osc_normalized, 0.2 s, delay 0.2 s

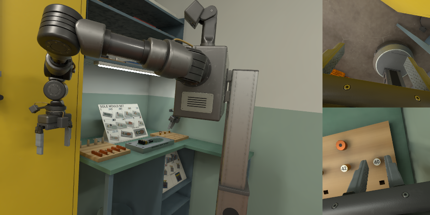R 430 -838 70, 39 -11 -91, -28 -96 0, 31. L 519 362 170, 0 0 -100, 0 -100 0, 110. Base. Camera -79 934 409, 32 -94 -9, -94 -33 8

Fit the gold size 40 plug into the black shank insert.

[0.000, 0.000, -0.032, 0.000, 0.000, 0.000, 0.45, 0.000, 0.000, 0.000, 0.000, 0.000, 0.000, -1.00, 0.000, 0.000, 0.000]
